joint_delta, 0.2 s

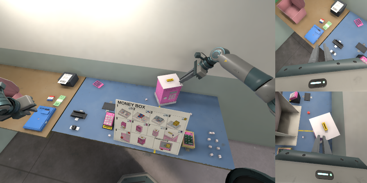R joints 51 52 -52 80 -90 71 -52, 685 -361 256, 20 46 -86, 92 -39 0, 11. L joints 46 80 -66 127 -138 74 85, 515 504 291, 43 25 -87, 51 -86 0, 20. Torso joints 917. Base. Camera 131 -7 856, 63 -7 -78, -10 -99 0

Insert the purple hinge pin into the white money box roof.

R493496499492498492493495 B500500500
